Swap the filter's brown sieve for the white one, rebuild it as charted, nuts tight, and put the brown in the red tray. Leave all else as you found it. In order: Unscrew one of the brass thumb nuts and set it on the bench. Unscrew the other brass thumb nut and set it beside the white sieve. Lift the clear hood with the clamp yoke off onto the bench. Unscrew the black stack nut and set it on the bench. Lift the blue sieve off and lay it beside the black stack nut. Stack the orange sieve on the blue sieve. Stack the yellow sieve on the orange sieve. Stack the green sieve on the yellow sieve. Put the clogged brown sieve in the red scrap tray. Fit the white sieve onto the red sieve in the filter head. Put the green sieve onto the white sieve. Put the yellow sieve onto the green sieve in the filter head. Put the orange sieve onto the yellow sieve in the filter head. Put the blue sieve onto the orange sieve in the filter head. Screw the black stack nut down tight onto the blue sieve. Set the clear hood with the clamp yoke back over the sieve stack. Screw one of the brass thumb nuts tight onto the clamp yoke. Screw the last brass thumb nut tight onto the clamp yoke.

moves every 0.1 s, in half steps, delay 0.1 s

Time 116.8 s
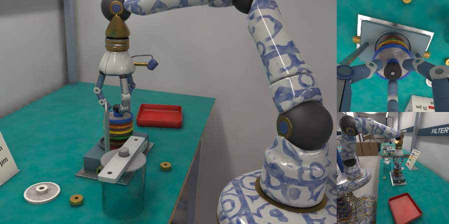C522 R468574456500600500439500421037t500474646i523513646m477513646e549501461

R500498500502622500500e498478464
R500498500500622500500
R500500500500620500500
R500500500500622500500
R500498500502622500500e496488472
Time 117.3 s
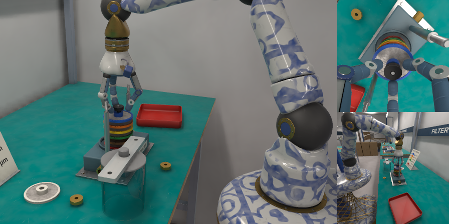C522 R468575456500600500405500532037t500473646i523513646m477513646e547494449

R502498502502622500500
R502500500500622500500
R500500498500622500500
R500500500502622500500e495492480
R500500500502624500500
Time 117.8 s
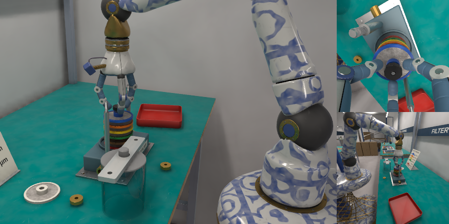C522 R468575456500600499476501597037t500473646i523513646m477513646e546492443

R500500500502624500500
R500500500502622500500
R500500500502620500500t500501500i499500500m501499500e497498484
R500500500500606500500t500504500i496498500m504498500
R500500502500588500500
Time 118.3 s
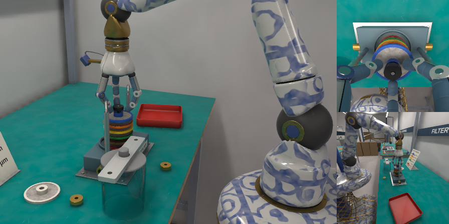C522 R468575456500600500583500556036t500474646i523513646m477513646e544491437

R500500500500554500500t500504500m504498500
R500500500502522500500t500504500i496498500m504498500
Rt500502499i497498499m503498499
Rt500507497i491495496m509494496
R500500500500496500500t500511495i486492493m514491492
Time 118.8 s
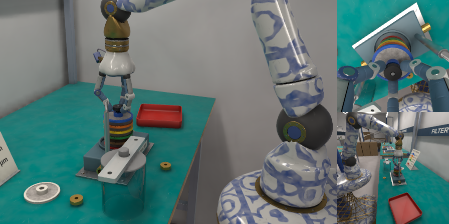C522 R468575456500600500597500525027t500478647i519511646m482511647e544490436

R500500500500474500500
R500498500498444500500m513492493
R500498500498414500500i487492493m514492493
R500498500500392500500t500511495i487491493m515492492e507502520
R500498500500380500500t500513494i485490491m517492491
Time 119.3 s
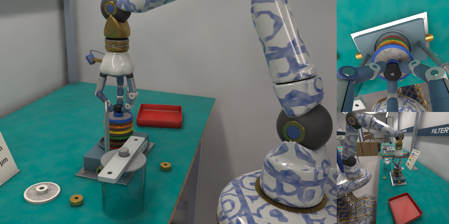C522 R468575456500600500581500559024t500480646i516511646m482509646e544491437

R500500500498378500500t500514493i484489490m519491489
R500498500498376500500m519491490
R502498500498376500500e509508524
R502498500498378500500
R500498500498378500500
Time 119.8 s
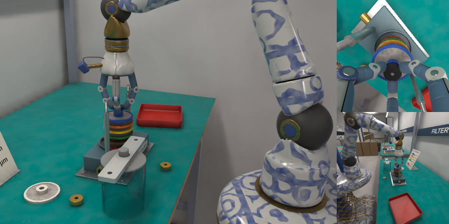C522 R468575456500600500482500598024t500480645i516510645m482509646e546492443

R500498500500378500500e506510528
R500498500500378500500
R500498500498378500500
R500498500498376500500e506516534
R500498500500376500500
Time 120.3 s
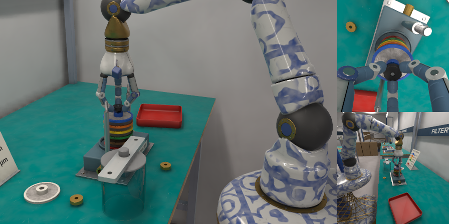C522 R468575456500600500401500516024t500480645i517510645m483509646e548496452

R500498500500378500500e506520538
R500498500500378500500
R500498500498378500500
R500498500500378500500e500530542
R500498500500378498500
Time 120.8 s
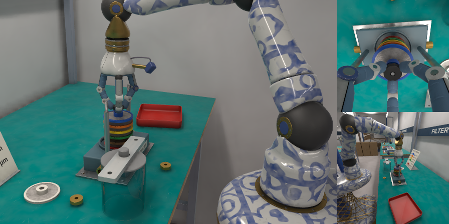C522 R468575456500600500434500425024t500480645i517510645m483510646e549500460

R500498500500376500500i484488491m518491490
R500498500500378500500
R500498500500378500500e496540540
R500498500500380498500t500512495i486490492m516492492
R500498500498392500500t500505498i494496497m507497497
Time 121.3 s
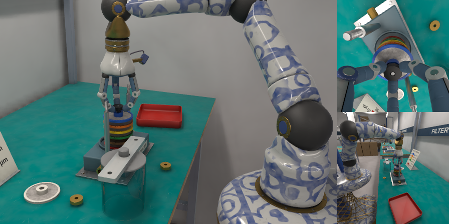C522 R468575456500600500548500413024t500480645i517510646m483510646e548511472

R498498500500414500500t500499500i500501500m499500500
R500498500500470500500t500499500i501501500
R500498498500534500500t500498500m499501500
R500498500500584500500t500498500i502500500m499501500e503476480
R500498500500610500500t500497500m498501500
